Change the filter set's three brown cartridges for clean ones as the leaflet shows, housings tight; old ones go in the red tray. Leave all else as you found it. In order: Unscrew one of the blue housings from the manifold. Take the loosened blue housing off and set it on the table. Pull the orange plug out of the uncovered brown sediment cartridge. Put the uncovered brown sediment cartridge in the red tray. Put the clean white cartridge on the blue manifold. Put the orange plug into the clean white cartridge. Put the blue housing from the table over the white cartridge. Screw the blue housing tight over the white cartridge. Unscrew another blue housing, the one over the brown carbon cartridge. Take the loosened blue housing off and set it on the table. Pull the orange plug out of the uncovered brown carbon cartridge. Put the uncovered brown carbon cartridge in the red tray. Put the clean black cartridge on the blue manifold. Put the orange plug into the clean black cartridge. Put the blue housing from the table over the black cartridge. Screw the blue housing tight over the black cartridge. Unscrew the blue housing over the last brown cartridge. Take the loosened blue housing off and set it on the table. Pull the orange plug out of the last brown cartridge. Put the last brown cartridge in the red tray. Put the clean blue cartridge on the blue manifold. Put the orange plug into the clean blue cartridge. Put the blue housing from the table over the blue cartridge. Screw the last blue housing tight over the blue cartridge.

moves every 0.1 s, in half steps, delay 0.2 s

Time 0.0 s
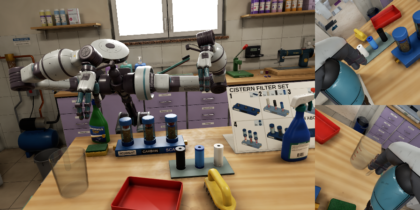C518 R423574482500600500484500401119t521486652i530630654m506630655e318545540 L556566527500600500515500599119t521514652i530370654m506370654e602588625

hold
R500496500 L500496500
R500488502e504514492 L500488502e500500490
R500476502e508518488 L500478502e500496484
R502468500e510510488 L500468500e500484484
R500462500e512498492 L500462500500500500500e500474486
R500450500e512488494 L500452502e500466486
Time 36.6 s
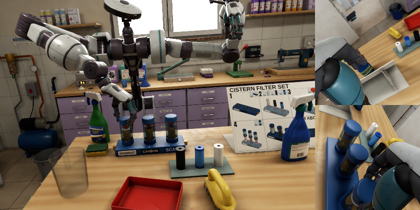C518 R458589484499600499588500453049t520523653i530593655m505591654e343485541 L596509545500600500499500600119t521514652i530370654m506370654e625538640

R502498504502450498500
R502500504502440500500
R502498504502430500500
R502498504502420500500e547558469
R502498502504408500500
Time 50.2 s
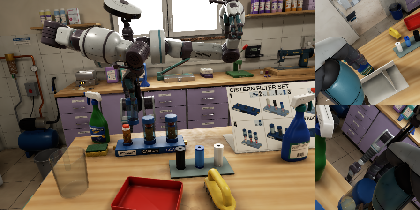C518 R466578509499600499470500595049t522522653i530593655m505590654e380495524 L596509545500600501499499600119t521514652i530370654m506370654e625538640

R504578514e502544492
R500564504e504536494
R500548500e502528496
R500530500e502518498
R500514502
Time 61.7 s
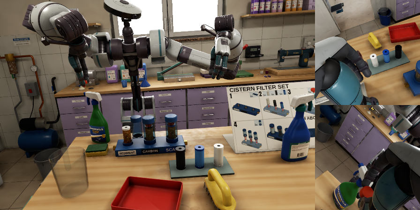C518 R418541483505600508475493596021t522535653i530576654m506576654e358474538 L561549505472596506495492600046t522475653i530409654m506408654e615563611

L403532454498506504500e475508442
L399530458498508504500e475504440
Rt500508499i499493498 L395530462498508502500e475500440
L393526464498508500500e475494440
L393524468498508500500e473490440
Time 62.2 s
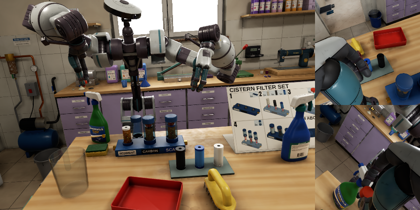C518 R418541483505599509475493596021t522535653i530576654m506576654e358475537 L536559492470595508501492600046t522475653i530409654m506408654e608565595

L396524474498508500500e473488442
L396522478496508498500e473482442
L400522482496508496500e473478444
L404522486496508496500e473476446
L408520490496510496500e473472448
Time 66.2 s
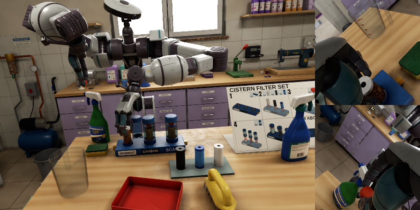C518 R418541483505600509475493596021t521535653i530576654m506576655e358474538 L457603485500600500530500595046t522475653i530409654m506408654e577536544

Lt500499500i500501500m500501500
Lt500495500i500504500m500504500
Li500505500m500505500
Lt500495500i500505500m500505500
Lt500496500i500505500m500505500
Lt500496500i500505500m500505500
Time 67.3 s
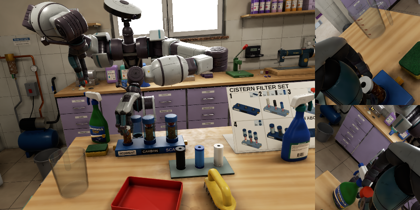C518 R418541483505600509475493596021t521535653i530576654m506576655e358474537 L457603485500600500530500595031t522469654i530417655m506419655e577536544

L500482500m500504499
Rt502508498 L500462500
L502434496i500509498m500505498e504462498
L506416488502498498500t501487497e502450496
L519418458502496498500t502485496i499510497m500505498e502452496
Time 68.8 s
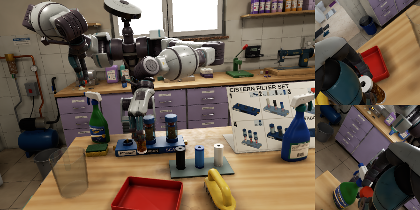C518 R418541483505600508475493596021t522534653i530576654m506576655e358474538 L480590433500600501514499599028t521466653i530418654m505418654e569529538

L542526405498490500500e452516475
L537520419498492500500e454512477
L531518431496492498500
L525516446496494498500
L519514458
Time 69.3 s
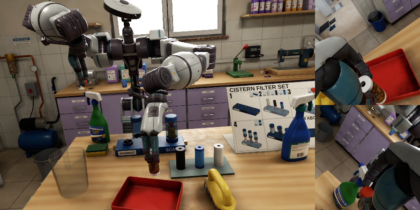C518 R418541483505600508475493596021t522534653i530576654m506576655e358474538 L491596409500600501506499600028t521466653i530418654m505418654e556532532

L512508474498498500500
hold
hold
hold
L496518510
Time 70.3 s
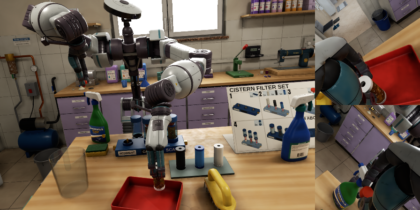C518 R418541483505599509475493597021t522534653i530576654m506576655e358474537 L493606406501600499504501600028t521466653i530418654m505418654e553537531

L500514500
L500506502
hold
hold
Lt502487497i500509498m501504499
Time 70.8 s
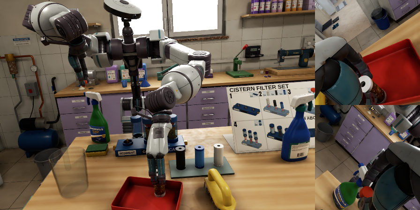C518 R418541483505600508475493597021t522534653i530576654m506576655e358474538 L493611406501600499504501600028t521466653i530418654m505418654e552539531

Lt500496499i500503499m500502499
Lt500501500i500499500m500499500
hold
L500500500i500499500m500499500
L500496500t500501500i500499500m500499500
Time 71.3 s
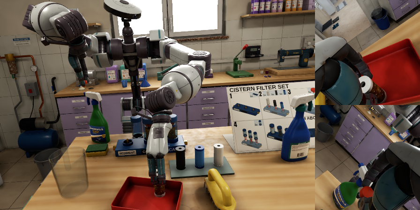C518 R418541483505599509475493596021t522534653i530576654m506576655e358474537 L493611406501600499504501600031t521468653i530416655m505417654e552539531

L500478500t500503500i500497500m500497500
L502458500500498502500t500507500i500493500m500493500
L516434508500496502500
L534426521502490500500e542458513
L569436541502482500500e571460531
L599462556502474500500e591474546
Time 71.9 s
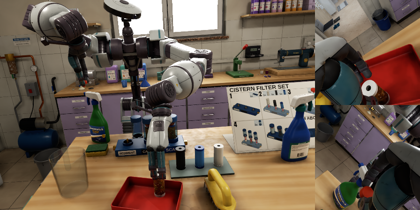C518 R418541483505599509475493596021t522534653i530576654m506576655e358474538 L494603406500600499503501600043t521474653i530410655m505410654e554536532

L617484564500470500500e597486556
L617496568502468500500e591492560
L617498566502468500500e583492563
L613502564502470500500e575494561
L603502560502472500500e565494557
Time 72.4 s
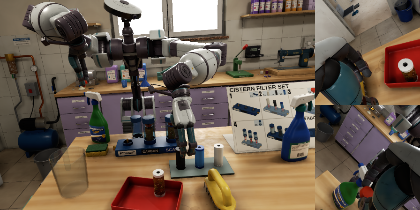C518 R418541483505599508475493596021t522534653i530576654m506576655e358474538 L518593420500600499480501598046t521475653i530409655m505409654e577529544

Rt500508498m499499499 L593504554504476500500e555496551
L581502545502478500500e543496543
L569506537502482498500
L551506529502486498500
L536510523502490500500
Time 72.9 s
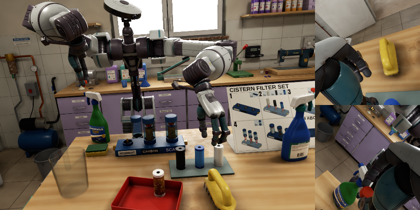C518 R418541483505599509475493597021t521535653i530576654m506576654e358475537 L544594435500600499457501590046t521475653i530409655m505409654e594528558

L520506512
hold
hold
L500500500
hold
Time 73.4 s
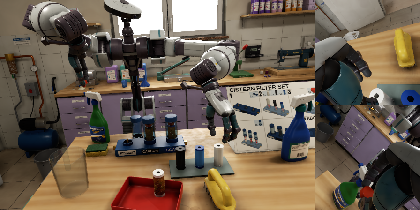C518 R418541483505599509475493597021t521535653i530576654m505576654e358474538 L553595439500600500450500587046t521475653i530409655m505409654e598529563

Le500480498
L500500500e498462494
L498498500500498500500e496456492
Le494456492
Le494456492
L500498498e494456494
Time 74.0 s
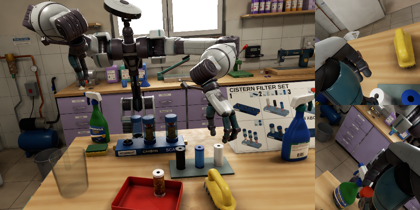C518 R418541483505600509475493596021t521535653i530576654m505576654e358474537 L553595439500600500450500586046t521475653i530409655m505409654e598523562

Le492458492
Le490458492
hold
hold
hold
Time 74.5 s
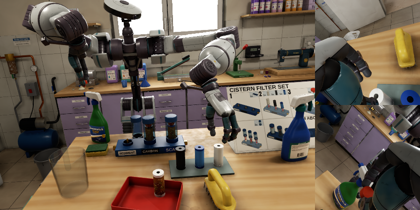C518 R418541483505599509475493596021t521535653i530576654m505576654e358475537 L553595439500600500449500586046t521475653i530409655m505409654e596511561

hold
hold
L500502502
L500520508
L498542512
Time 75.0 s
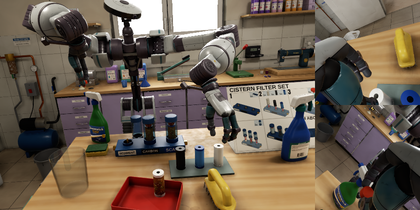C518 R418541483505600509475493596021t521535653i530576654m505576654e358474537 L553595439500600500449500586046t521475653i530409655m505409654e596510561

L500556510e498516496
L500556504
L500546500
L498536500
L498518500
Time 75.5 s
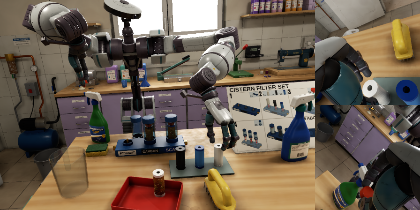C518 R418541483505600508475493597021t521535653i530576654m505576654e358474538 L553605441500600500449500586046t521475653i530409655m505409654e596514560

L500504500
hold
hold
Lt500498500i500502500m500501500
Lt500494500i500505500m500505500
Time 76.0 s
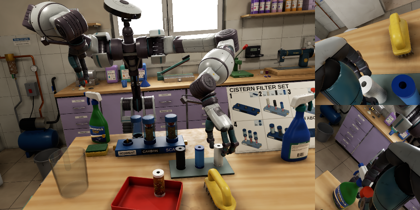C518 R418541483505600508475493596021t521535653i530576654m505576654e358474538 L553610441500600500449500586046t521475653i530409655m505409654e595516559

Li500505500
Li500505500m500505500
Lt500497500i500505500m500505500
Lt500497500i500505500m500505500
Lt500497500i500501500m500505500
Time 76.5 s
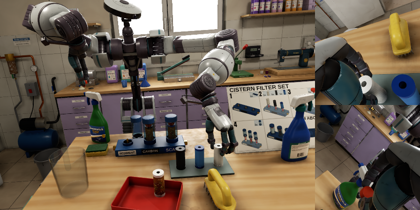C518 R418541483505599509475493596021t521535653i530576654m505576654e358474538 L553610441500600500449500586033t521469653i530415655m505416654e595516559

Lt500502500m500505500
Lm500505500
Lt501496499i500504499m500500499
Lt501487498i500508498m501500499
hold
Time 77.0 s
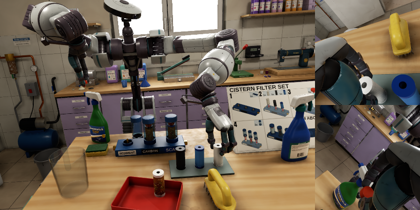C518 R418541483505599509475493596021t521535653i530576654m505576654e358474538 L553610441500600500449500586031t521471653i530416655m505422655e595516559

L500496500t501487497i500508498m500503499
L500478500i499509498
L500454500t501487497i499510498m500504499
L500426500e506464510
L500404502e506454512
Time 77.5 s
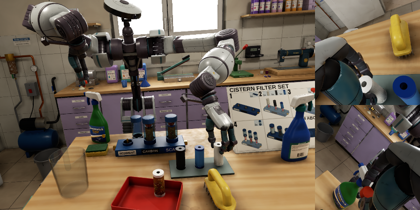C518 R418541483505599509475493596021t521535653i530576654m505576654e358474538 L553605441500600500450500586027t521467653i530417655m505421654e596515560

L498384502t501487497e506452514
L492374502502502500500t501485497i500512497m500504499e506452516
L470378513502508500500t502483496i500513496m500505498e502452512
L444394525502514500500t502482495e502458512
L415424537500522500500e498468506
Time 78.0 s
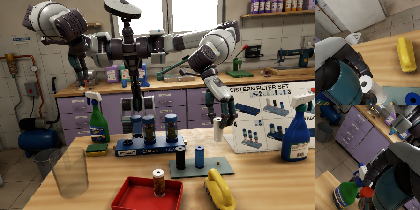C518 R418541483505599509475493596021t521535653i530576654m505576654e358474538 L552579442500600500450500587027t521467653i530417655m505421654e598505564

L393458548502526500500e496476502
L379480552502530500500e492486494
L377494554500530500500e488490488
L375502554500530500500e486494484
L377502554502532502500e480494478
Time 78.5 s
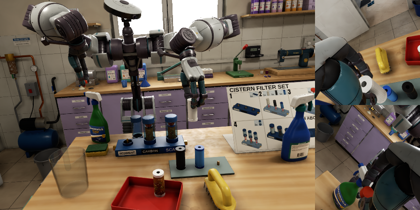C518 R418541483505599509475493596021t521535653i530576654m505576654e358475537 L523564455501600499473501596027t521466653i530417655m505421654e597497564

L377502554502532502500e476488476
L377502554502530502500e469488471
L375500554502530500500e465488467
L375504556502532500500e461494463
L377504554500532502500e457492463
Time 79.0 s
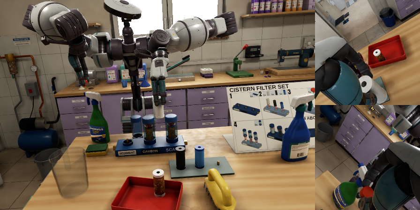C518 R418541483505600508475493596021t521535653i530576654m505576654e358474538 L494564468501600500498500600027t521466653i530417655m505421654e591494559

L381514554500530502500e451496459
L393534548502526502500e453510457
L407556542502522502500e455524457
L438578525500516502500e465536465
L468584513e482542476
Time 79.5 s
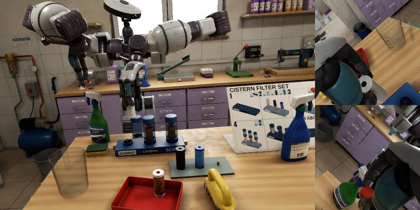C518 R418541483505600509475493596021t521535653i530576654m505576654e358474537 L464569482501600500524500597027t521466653i530417655m505421654e579493549

L490580504500502502500e492544484
L500568502e496540490
L502550500
L502536500
L500522502
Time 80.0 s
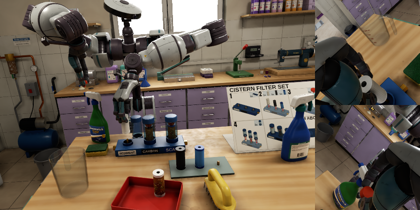C518 R418541483505600509475493596021t521535653i530576654m505576654e358474537 L457589485500600500529500596027t521466653i530417655m505421654e573503542

hold
hold
hold
L500502500
L500506500
L500510500
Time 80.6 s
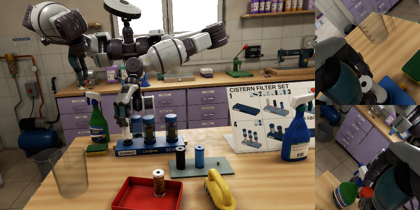C518 R418541483505599509475493597021t521535653i530576654m505576654e358474538 L457593485500600500529500596027t521466653i530417655m505421654e573507542

L502510500
L502512500
L502512500
L500512500
L500510498
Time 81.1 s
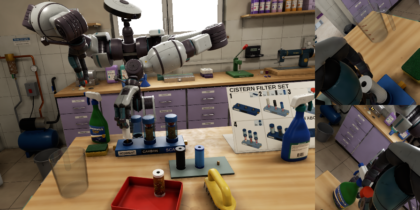C518 R418541483505599509475493596021t521535653i530576654m505576654e358474538 L458595485500600500529500596027t521466653i530417655m505421654e573509541

L500512500
L500512500
L500512500e494500496
L500510500
L500510500
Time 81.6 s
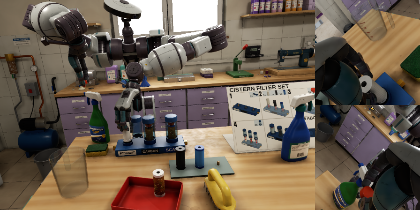C518 R418541483505600509475493596021t521535653i530576654m505576654e358474538 L458598485500600500529500596027t521466653i530417655m505421654e573510541

L500510500
L500512500
L500512500
L500512500
L500512500
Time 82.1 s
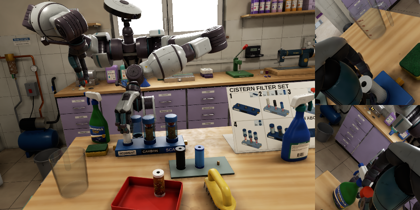C518 R418541483505600508475493596021t521535653i530576654m505576654e358474538 L458601485500600500529500596027t521466653i530417655m505421654e573511541

L500510500
hold
L500500500
Lt503483496i499514496
hold
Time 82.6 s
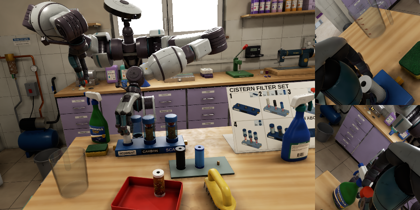C518 R418541484505600508475493596021t521535653i530576654m505576654e358474537 L458603485500600500529500596026t521466653i530417655m505421654e573513540

hold
hold
hold
Lt502485497i499512497m501504499
L500500500500502500500t501494499i500505499m500502500
